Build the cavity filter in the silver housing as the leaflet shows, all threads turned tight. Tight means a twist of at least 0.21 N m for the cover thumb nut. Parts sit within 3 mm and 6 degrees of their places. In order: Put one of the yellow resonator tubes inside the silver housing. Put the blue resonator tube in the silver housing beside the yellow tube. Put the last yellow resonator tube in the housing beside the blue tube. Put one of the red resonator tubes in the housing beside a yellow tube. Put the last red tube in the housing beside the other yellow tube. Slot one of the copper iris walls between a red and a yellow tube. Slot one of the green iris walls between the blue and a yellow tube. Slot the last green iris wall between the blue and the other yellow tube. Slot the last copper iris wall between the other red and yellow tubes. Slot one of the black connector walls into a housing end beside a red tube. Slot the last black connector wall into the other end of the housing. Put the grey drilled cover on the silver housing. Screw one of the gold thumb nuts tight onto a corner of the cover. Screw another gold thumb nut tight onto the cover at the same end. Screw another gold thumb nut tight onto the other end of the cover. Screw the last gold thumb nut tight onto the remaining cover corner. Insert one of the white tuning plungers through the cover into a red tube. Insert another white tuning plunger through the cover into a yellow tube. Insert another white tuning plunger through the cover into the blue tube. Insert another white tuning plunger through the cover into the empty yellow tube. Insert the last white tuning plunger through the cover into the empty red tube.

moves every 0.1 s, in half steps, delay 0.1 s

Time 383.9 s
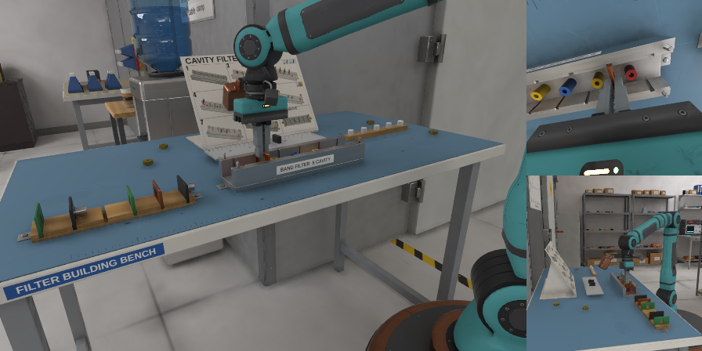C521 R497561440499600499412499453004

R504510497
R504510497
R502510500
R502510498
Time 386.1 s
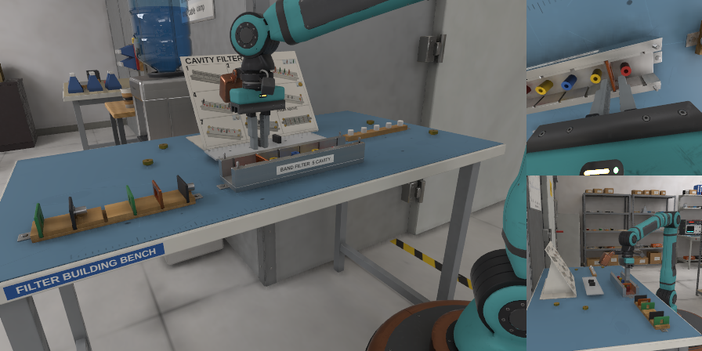C521 R495553438499600499412499453015

R403448441
R395466436
R392480430
R390492431
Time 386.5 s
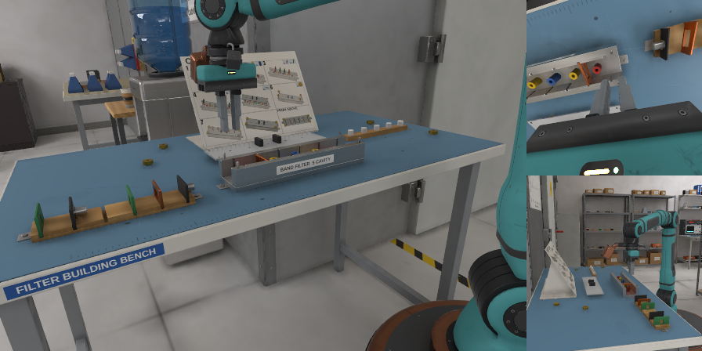C521 R479542429500600500412500453015

R390500431
R390506431
R390510431
R392512430
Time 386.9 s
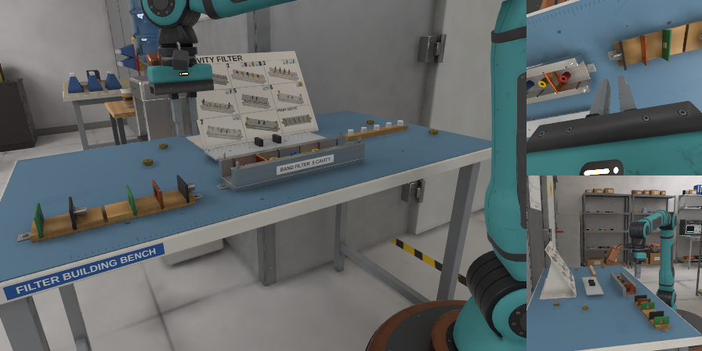C521 R458541417500600500412500453015

R392514432
R392514432
R390516433
R390516433
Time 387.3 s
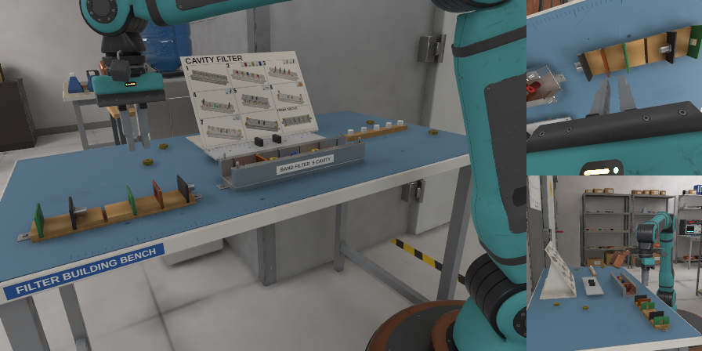C521 R438544405500600500412500453015

R390516433500500500500
R392516434
R396520436
R408526442
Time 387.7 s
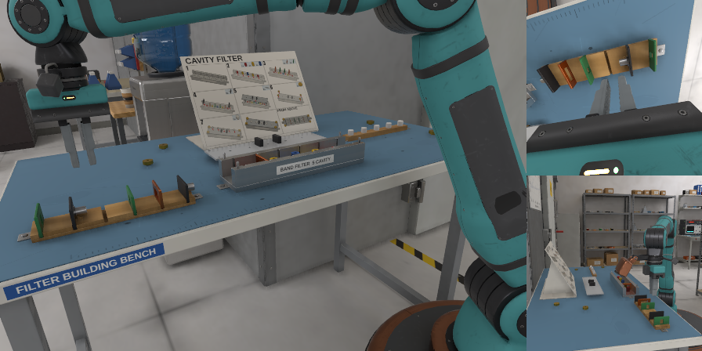C521 R418547393500600500412500453015

R428534453
R450538467
R475534482
R492526491
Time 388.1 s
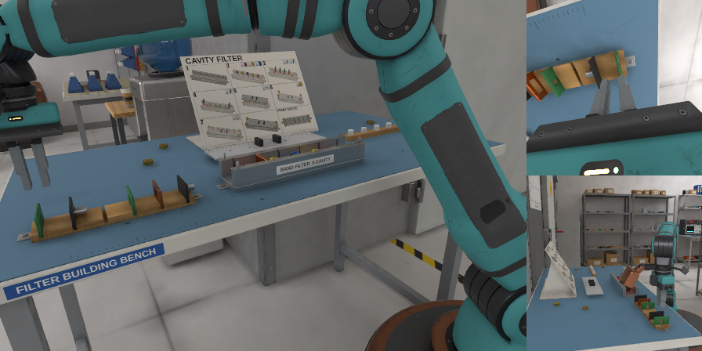C521 R403554384500600500412500453015

hold
R502504498
hold
hold
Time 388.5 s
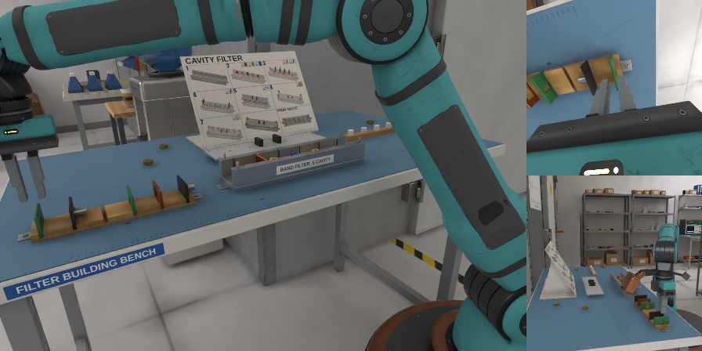C521 R402557383500600500412500453015

R502508498
R502522498
R502534498
R502536500
